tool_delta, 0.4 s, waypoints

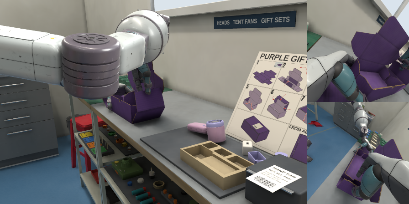R -51 233 1058, 7 99 -12, -47 14 87, 23, tips 20 24 153, 23 81 155, 9 54 92. L -150 339 1266, 39 47 -79, -90 4 -43, 119, tips 23 18 150, 31 -130 153, 8 -124 156. Base. Camera 368, -1 26 97, 100 6 0

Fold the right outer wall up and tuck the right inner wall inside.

R499496497498500500501t501499500i499505500m500500500 L497500502501500501490t495487502i500517504m500509500 B500500500
